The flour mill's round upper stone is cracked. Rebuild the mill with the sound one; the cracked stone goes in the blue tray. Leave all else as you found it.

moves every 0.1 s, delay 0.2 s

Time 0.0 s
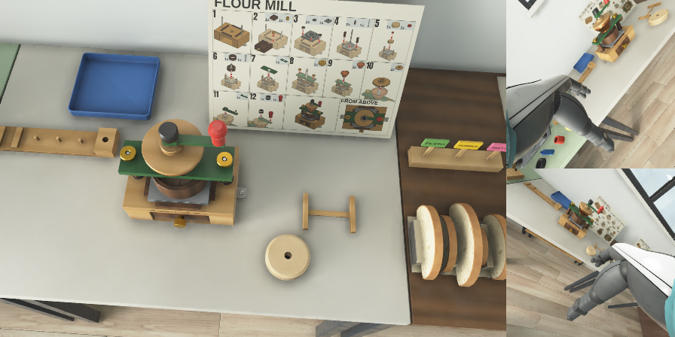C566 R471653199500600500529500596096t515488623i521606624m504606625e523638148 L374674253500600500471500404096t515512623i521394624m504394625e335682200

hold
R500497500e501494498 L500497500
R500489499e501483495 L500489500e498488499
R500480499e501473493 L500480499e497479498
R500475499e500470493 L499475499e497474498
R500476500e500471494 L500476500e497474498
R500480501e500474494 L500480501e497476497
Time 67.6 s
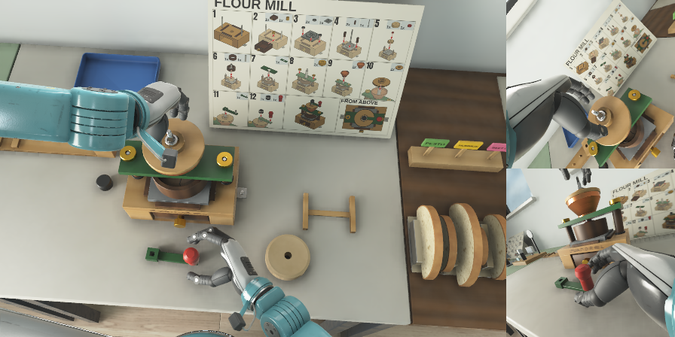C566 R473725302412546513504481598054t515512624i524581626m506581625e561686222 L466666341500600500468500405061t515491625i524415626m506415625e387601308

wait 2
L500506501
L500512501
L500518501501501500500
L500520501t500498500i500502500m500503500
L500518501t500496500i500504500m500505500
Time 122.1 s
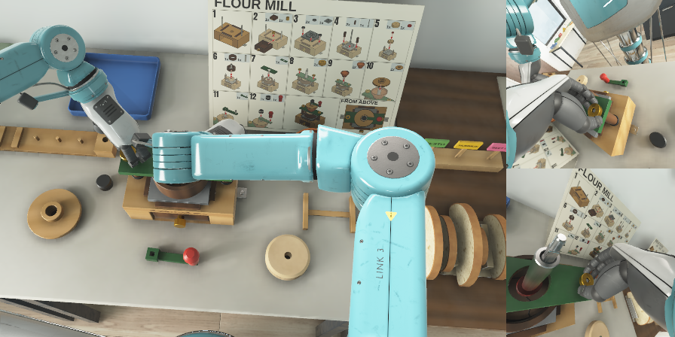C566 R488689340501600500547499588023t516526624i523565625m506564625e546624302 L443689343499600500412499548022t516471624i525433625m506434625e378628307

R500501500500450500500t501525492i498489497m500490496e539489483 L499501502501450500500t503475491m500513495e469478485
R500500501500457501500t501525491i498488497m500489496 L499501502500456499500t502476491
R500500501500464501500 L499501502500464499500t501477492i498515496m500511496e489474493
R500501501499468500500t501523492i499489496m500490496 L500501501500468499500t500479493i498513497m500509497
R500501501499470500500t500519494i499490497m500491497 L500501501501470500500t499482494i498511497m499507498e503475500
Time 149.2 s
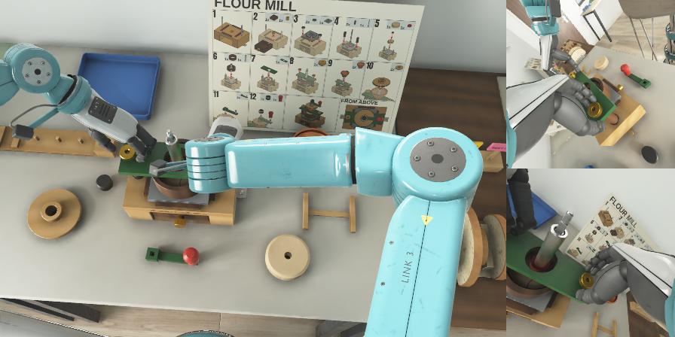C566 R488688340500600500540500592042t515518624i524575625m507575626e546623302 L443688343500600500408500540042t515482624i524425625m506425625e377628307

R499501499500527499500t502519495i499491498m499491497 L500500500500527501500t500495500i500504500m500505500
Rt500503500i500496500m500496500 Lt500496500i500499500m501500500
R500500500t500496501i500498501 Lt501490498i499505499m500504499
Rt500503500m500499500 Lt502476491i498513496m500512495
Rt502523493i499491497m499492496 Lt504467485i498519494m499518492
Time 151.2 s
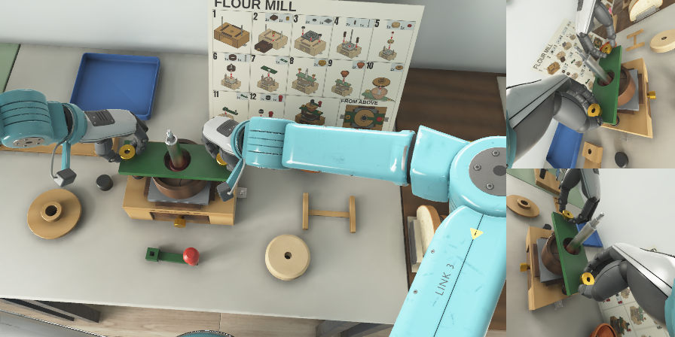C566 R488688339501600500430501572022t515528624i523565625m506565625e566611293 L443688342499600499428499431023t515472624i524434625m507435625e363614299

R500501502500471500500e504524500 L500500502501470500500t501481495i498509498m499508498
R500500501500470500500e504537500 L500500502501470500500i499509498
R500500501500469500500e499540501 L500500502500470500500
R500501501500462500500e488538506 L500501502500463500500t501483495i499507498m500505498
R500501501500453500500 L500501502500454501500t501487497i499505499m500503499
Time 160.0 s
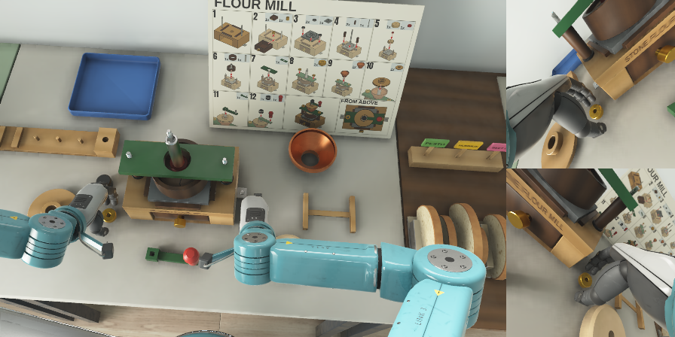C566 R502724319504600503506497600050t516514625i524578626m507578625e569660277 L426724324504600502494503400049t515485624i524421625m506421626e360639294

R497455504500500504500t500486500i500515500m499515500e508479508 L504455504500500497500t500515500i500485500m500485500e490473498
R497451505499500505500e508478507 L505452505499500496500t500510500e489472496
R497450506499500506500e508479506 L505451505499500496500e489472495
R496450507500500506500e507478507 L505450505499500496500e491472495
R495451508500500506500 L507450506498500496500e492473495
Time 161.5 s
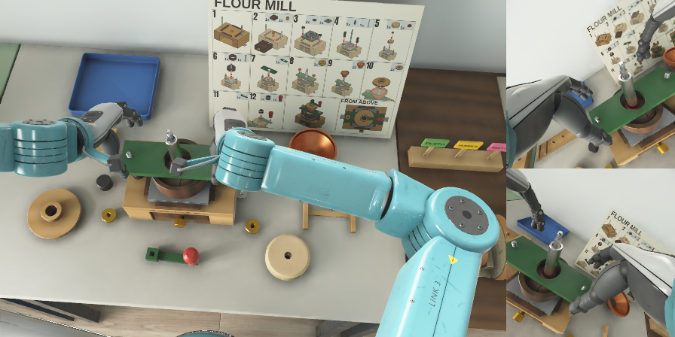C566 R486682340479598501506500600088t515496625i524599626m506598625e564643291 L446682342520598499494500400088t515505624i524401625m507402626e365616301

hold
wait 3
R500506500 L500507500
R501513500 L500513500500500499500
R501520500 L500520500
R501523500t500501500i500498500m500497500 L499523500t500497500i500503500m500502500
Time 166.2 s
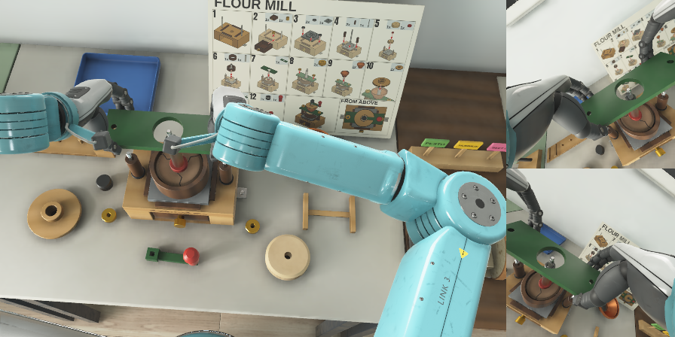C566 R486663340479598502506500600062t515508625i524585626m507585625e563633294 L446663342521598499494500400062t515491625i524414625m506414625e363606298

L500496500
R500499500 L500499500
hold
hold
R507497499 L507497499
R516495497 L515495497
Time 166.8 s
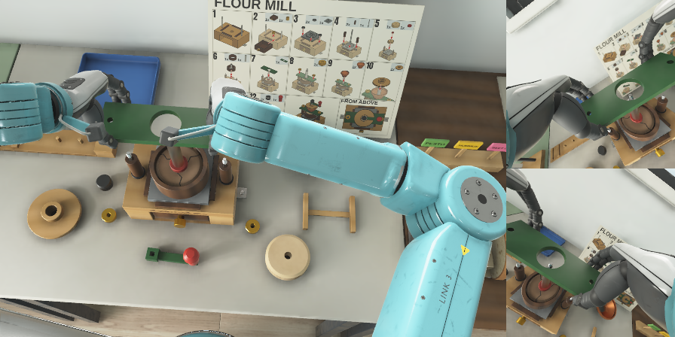C566 R486661340479598501506500600062t515508625i524585626m507585625e563632294 L446661342521598499494500400062t515491624i524414625m506414625e363605298

R528492495 L528491495e523489511
R538491494 L538491493
R547496493e537495470 L546495492
R551504492e540496462 L550504492t503470495m500515498
R549516492 L549516492
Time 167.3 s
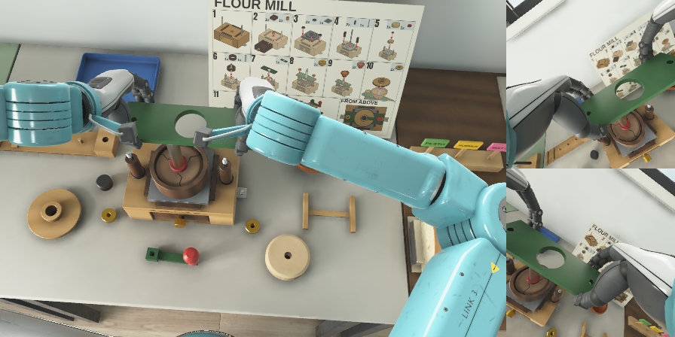C566 R502658338479598502506500600062t515508625i524585626m507585625e576631285 L461658340521598499494500400062t515491625i524414625m506414625e377601304

R545527493 L546526492
R540535493 L541535493e545517511
R537539494 L537539493
R535541494 L535540493
R535541494 L535540494
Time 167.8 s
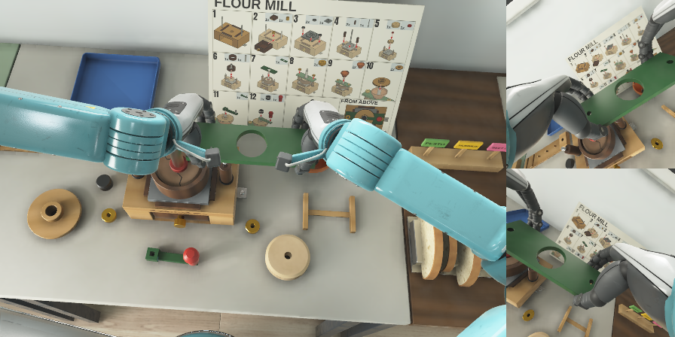C566 R525672334479598501506500600062t515508625i524585626m507585625e592634265 L484672337521598499494500400062t515491625i524414625m506414625e401608312

R536541494500500500500 L535541494
R536541494 L536541494
R535541494 L536540494501500500500e535546491
R535541494 L535540494e532555486
R535541494500499501500 L535541493e531558479
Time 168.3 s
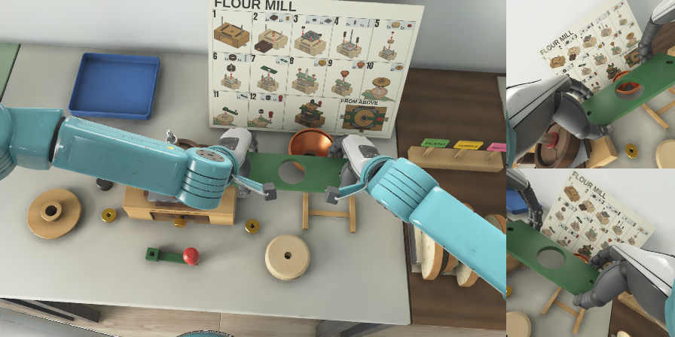C566 R544694332479598501506500600062t515508625i524585626m507585625e597635250 L503694334520598499494500400062t515491625i524414625m506414625e421626311

R534541494 L534541494e531555474
R529540495 L530540495e528549470
R522539496 L522539496e524543470
R511533498 L512534498e516533474
R503527499 L504528499e508524481
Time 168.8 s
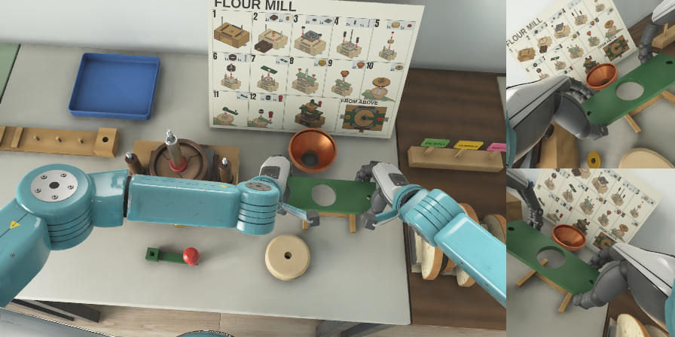C566 R560716330478598501505500600062t515508625i524585626m507585625e598637246 L519715331520598499494500400062t515491625i524414625m506414625e436653298

R499519501 L500520501e504516487
R499514500t501522497i499489499m500489498 L499515500500499500500t501477497i499512499m500511498e502511491
R499507500t500508500i500496500m500496500 Lt500492500i500504500m500504500
Rt500499500i500501500m500501500 L500502500t500501500i500499500m500499500
Rt500499500i500502500 Lt500501500i500499500m500499500
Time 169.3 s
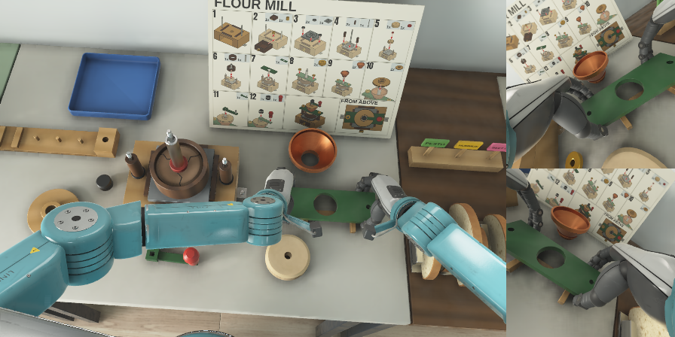C566 R561725330478598501505500600063t515507624i524585626m507585625e596642247 L520725331520598499495500400063t515492624i524414625m506414625e439661291

R500501500t500499500i500502500m500502500 Lt500501500i500498500m500498500
Rt500498500i500502500m500502500 Lt500501500i500497500m500498500
Rt500495500i500505500m500507500 Lt501506500i500494500m500494500
Rt500489500i500511500m500511500 Lt501511500i500489500m500490500
Rt500492500 Lt500510500i500491500
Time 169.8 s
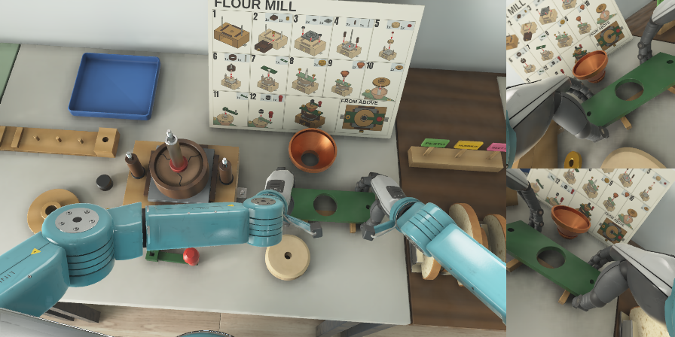C566 R561726329478598501505500600070t515503625i524589626m507589625e596642248 L520725331520598499495500400070t515495625i524410625m506410626e439661291

Li500496500
Lt500501500
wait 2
L500493500
R500498500 L499485499
R500492500 L495474497500501500500
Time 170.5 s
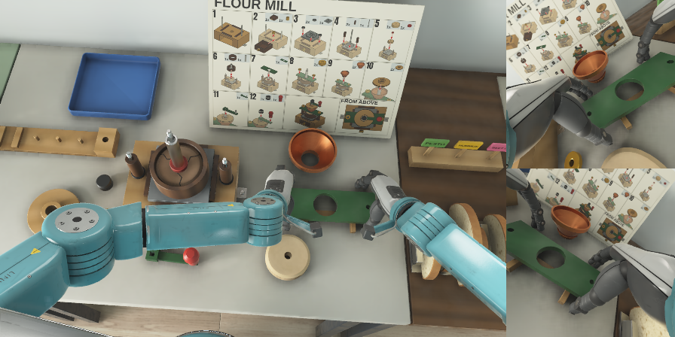C566 R561726329478598501505500600087t515495625i524598626m507598625e596642248 L520725331520598499495500400088t515505625i524402626m506402626e439660291

R498485500t500502500i500498500m500497500 L489467495500501501500
R492476501500499499500t500508500i500493500m500491500 L480462491500502501500
R483470503t500511500i500489500m500488500 L473461486500503502500e470490519
R469469504500498498500t500510500i500490500m500488500 L468461483500503503500e469488519
R458472506500497497500t500510500i500490500m500488500 L468461482500503503500e471487516
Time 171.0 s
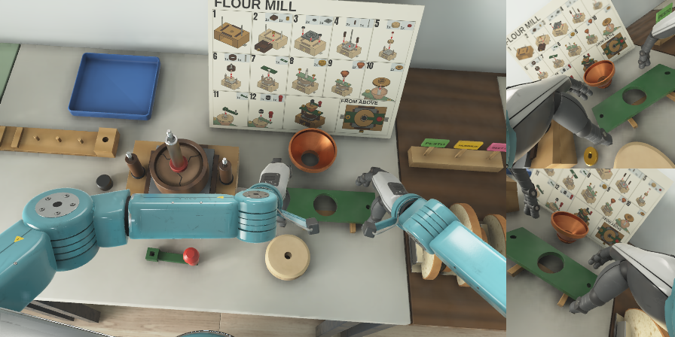C566 R559718330479598501504500600078t515500625i524593626m507592625e597639247 L514709328520598499493501400088t515505625i524402626m506402626e428657299

R453474507500496497500t500510500i500490500m500489500 L468461483500503503500e472487514
R452474507501496497500t500509500i500490500m500495500 L467461483500503503500e475486512
R452474507500496497500t500507500i500496500m500496500 L466462483500503503500e476486511
R452474507500496497500t500502500i500497500e485506532 L465463485500503503500
R452474507500496497500t500498500m500499500e482505535 L461467489500503503500e470479510
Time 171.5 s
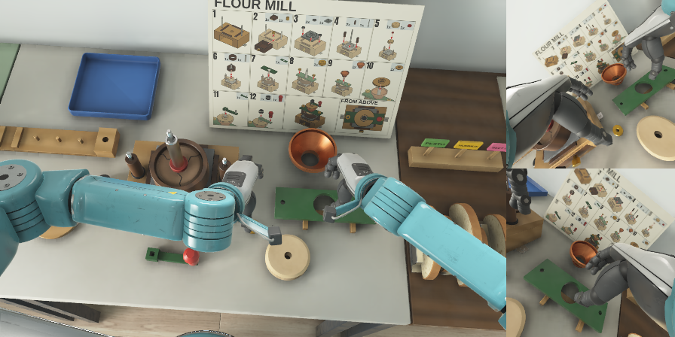C566 R537704332484599501499499600047t515515625i524577626m507577625e593642256 L497689319515599500487502401088t515505625i524402626m506402626e413650306

R452474507500496497500t501506499i500495499m500496499e479505537 L456472494500503503500e462466513
R452474507500497497500t500502500i500499500m500499500e475505538 L451481500499503503500e453465509
R452474507500497497500t500508499i500496499m500497499e471503539 L449487506499503503500e447475501
R452474507500496497500t500499500i500501500m500502500e467500539 L448493510499503503500e444487492
R452474506500496497500i500501500e464497539 L448498512500503503500e443492486
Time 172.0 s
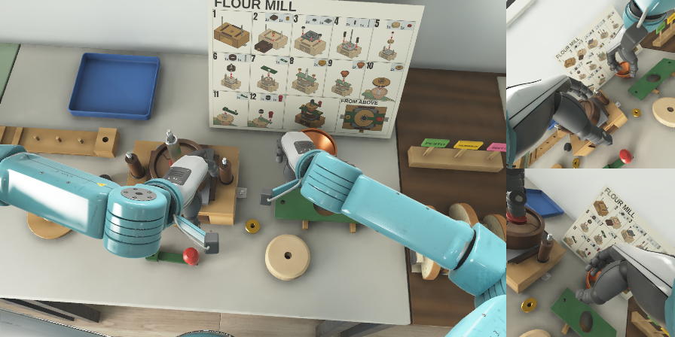C566 R512690335490599500492499600040t515519624i524574625m507574625e581644276 L475674315511599499482502402088t515505625i524402626m506402626e392637309

R452474507501496497500e461493537 L448500514500503503500e442493480
R452475507500496497500 L448500515500503502500e444498473
R452474506500496497500 L448500515500503502500e446498468
R453474506500497497500 L448501514500502503500e450493466
R456476506501497497500 L449500514501502503500e454488464
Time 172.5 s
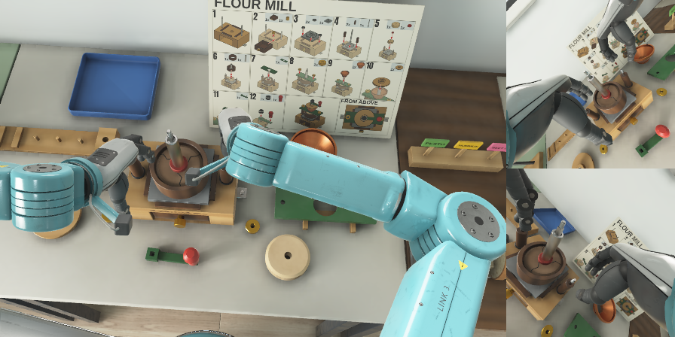C566 R487676338495600499485500599042t515519624i524575625m507576625e560640294 L447673321507600499476501403088t515505625i524402626m506402626e362634297

R462479505501497498500 L449500514501503502500
R472485504500497498500 L449500514500503502500
R481490503 L449500514500503502500
R490495501 L453500513500502502500
L459500512501502502500
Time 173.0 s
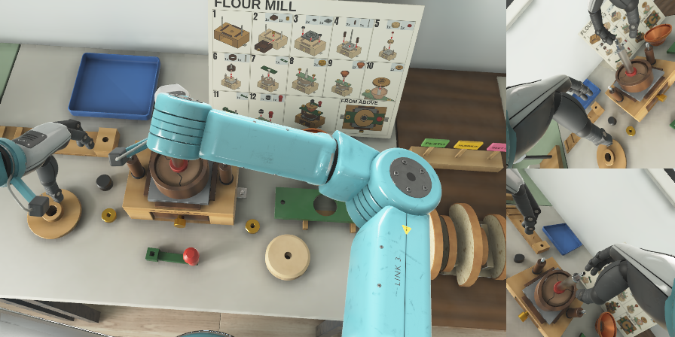C566 R467666341500600499480501598042t515518624i524575625m507576625e542634302 L420673328503600499471500404088t515505625i524402626m506402626e341628276

L470500509
L480500506500501501500
L490500503
hold
L500500500
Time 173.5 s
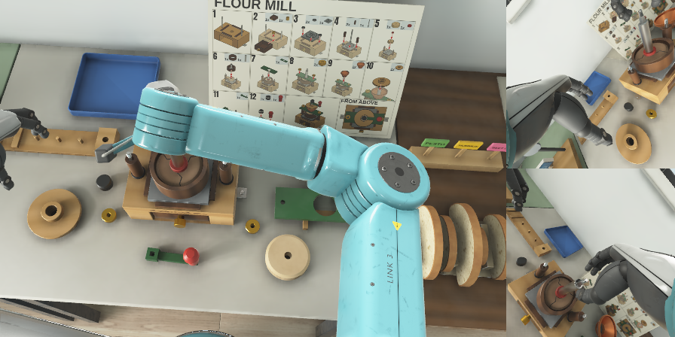C566 R466665341500600500480500598042t515518624i524575625m507576625e541634302 L403673332500600500468500405088t515505625i524402626m506402626e336625266

hold
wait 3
R500507501
R500516501
R501525501501500500500
R501528501t500503500i500497500m500498501
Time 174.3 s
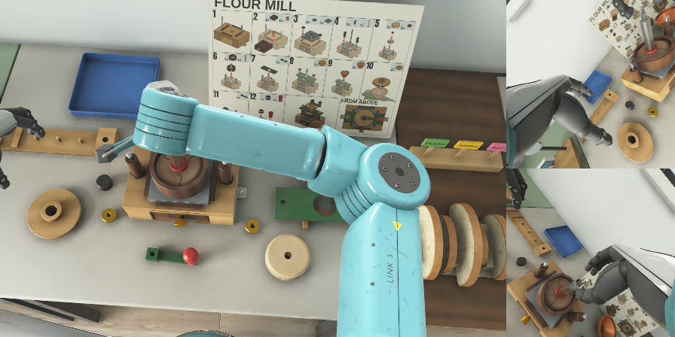C566 R466667341500600500480500598042t515518624i524575625m507576625e541636302 L403673332500600500468500405088t515505625i524402626m506402626e336625266

R500524501t500505500i500495500m500496501
R500518500i500495500m500496500
R500510500t500504500i500495500m500494500
Rt500504500i500495500m500494500
R500500500t500504500i500495500m500495500
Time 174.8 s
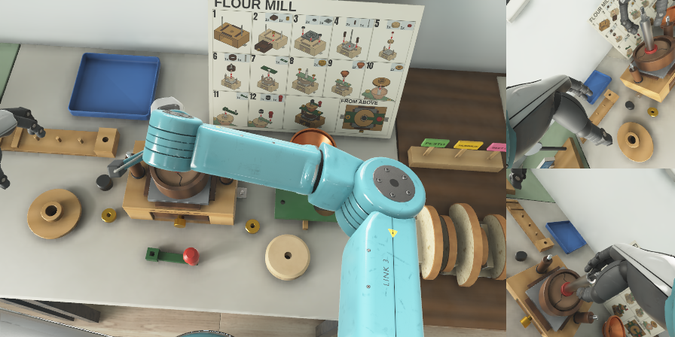C566 R466678341500600501480499598033t515523624i524570625m507572625e542642300 L403673332500600500468500405088t515505625i524402626m506402626e336625266

Rt500504500i500495500m500494500
Rt500504500i500495500m500494500
Rt500504500i500495500m500495500
Rt499504500i500495500m500494500
Rt499504500i500494500m500494500
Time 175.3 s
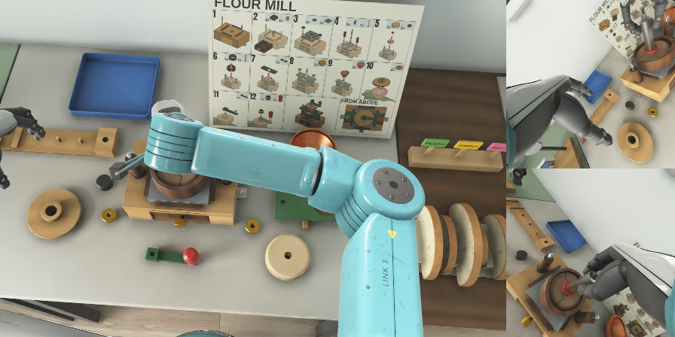C566 R466679341500600501480499598020t516528624i524563625m507563626e542642300 L403673332500600500468500405088t515505625i524402626m506402626e336625266

Rt500499500i500500499m500494500
Rt501506499i499497499m500498499
Rt501514496i499495498m499496497
Rt502520494i499492498m499494496
R500498500t501515496i499493498m499494497
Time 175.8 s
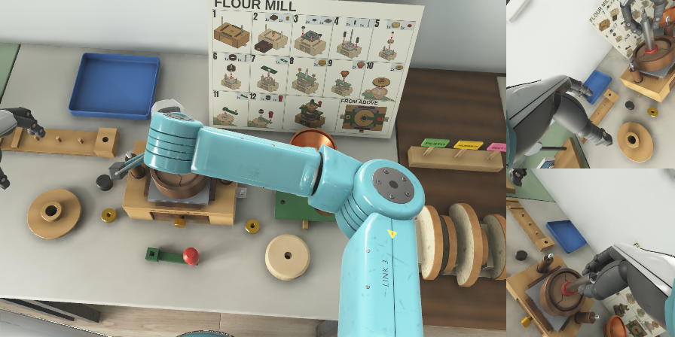C566 R466679341500600501480499598016t515529625i524560625m507559626e542642300 L403673332500600500468500405088t515505625i524402626m506402626e336625266

R500493500t501515496i498491498m500493497
R500485500i498491497e500489503
R500476500t501517494i498490496m500492496
R500470500t502519494i498490496m500491496
R499466500
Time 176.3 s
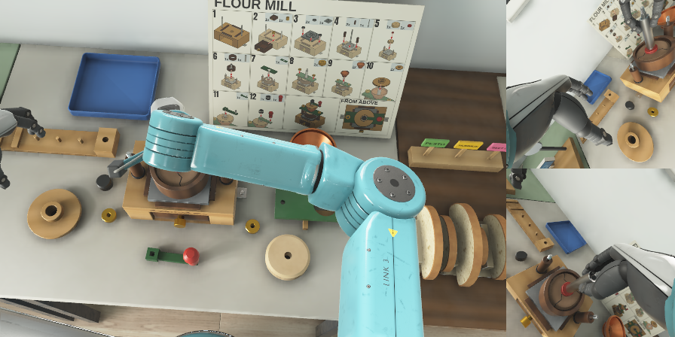C566 R466675341500600501480499598013t515531625i524559626m506559625e542638301 L403673332500600500468500405088t515505625i524402626m506402626e336625266

R499464500t502520493i498489497
R500464500
R501464500i498489496
R500465500e496474504
R500469500e498470503
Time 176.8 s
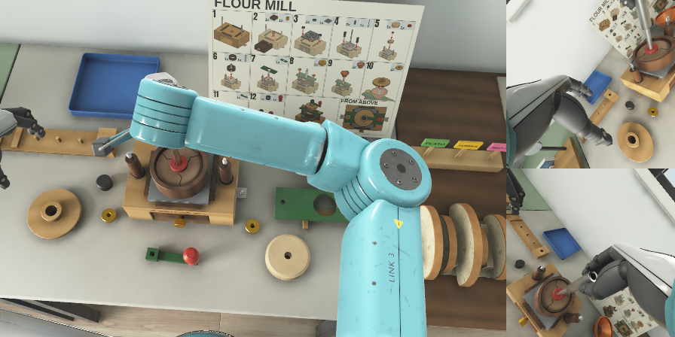C566 R466657341500600501480499598013t515531624i524559626m507559625e540629303 L403673332500600500468500405088t515505625i524402626m506402626e336625266

R500475500e501474501
R500484500
hold
hold
hold
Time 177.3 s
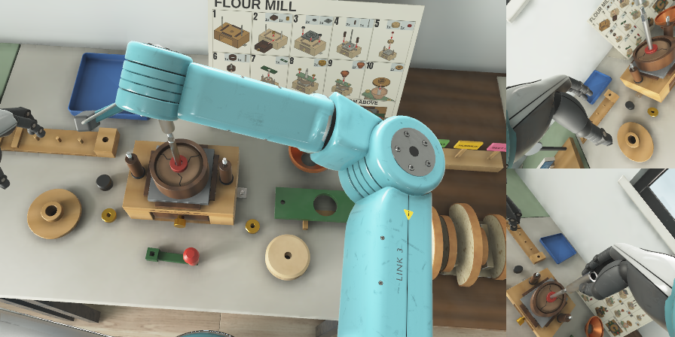C566 R466645341500600501480499598013t515531624i525559626m507559625e540619304 L403673332500600500468500405088t515505625i524402626m506402626e336625266

R506496501500501500500 L505501500500499499500
R515493502 L513502501500499498500
R528493504500503500500 L523503502499498496500
R538499506500505500500 L532503504498496494500
R539517506500506501500 L540504505498495492500e517509528
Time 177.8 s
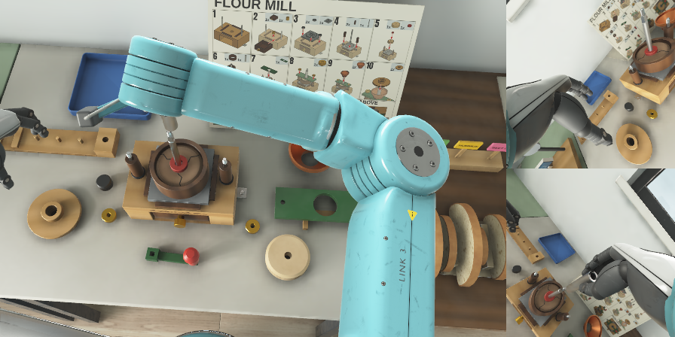C566 R470643342500600501481499598013t515531624i525559626m507559625e544619303 L406674333502600500469501405088t515505625i524402626m506402626e338627269

R535535505500506501500 L546505505498494491500
R529546504501505500500 L548506505498494490500
R525549503501505500500e523525486 L549506505498494490500
R523550503500505500500e521524485 L549506505498494490500
R523551503500505500500t503520493m499490495e517525485 L549506505498494490500
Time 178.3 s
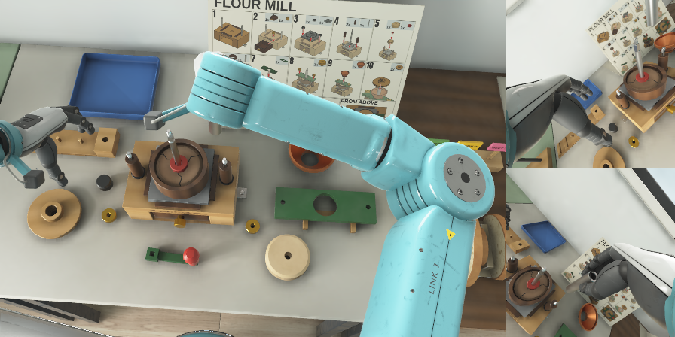C566 R488657345499600502491498600013t515531624i525559626m507559625e559630297 L429676336518598497479501402088t515505625i524402626m506402626e349634285

R524551503501505501500e517525483 L549506505499495490500
R524551503501505501500e516525482 L547506504499495490500
R523550503500505501500e513522483 L542505504499495491500
R522550503500505500500e510521484 L536505503499495492500
R520548502501504500500e508519485 L527503502499497494500
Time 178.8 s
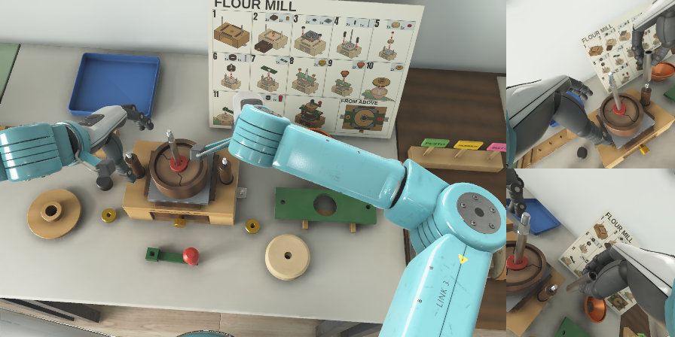C566 R500684347498600502500498600013t516531624i525559626m507559625e568643288 L455679339535593497489501401088t515505625i524402626m506402626e366643297

R516545502501503500500e504518488 L518502501499498496500
R509537501e500516492 L508501501
R503530500500501500500e497513495
R499521500e496509497
R499514500t502515495i498492497m499493497e497506498
